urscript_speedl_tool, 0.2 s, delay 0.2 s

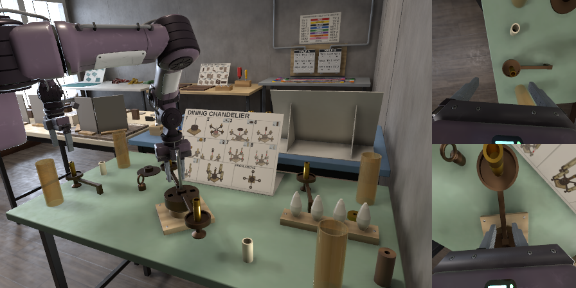R -158 421 887, 0 100 1, 94 0 34, 34. L -625 356 1081, 0 100 0, 80 0 -60, 110. Base. Camera 1308, -2 33 94, 100 5 0

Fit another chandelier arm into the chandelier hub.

speedl(in_tool([-0.008, 0.007, -0.231, -0.01, 0.00, 0.17]), a=5) # right
rq_move(175) # right
speedl(in_tool([0.000, 0.000, 0.000, 0.00, 0.00, 0.00]), a=5) # left
rq_move(0) # left
set_base([0.000, 0.000, 0.00])
